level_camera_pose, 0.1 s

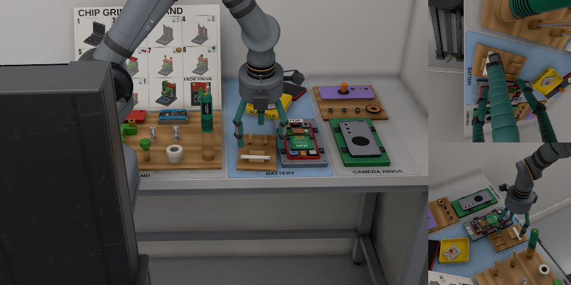R 99 705 1084, 4 98 18, -82 -7 57, 95. Base. Camera 1568, -1 55 83, 100 2 0
R525676521504598518418493557095 B500500500

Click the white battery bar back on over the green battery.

R522679520502598518418492557095
